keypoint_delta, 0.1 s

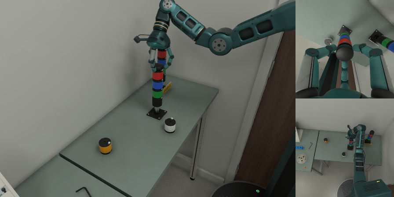R 43 444 910, 0 100 0, 51 1 86, 51, tips 0 -33 153, 29 17 153, -30 17 153. Camera 718, 0 56 83, 100 1 0

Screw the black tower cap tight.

R500500500510500516491500484t500502500i498500500m506496500
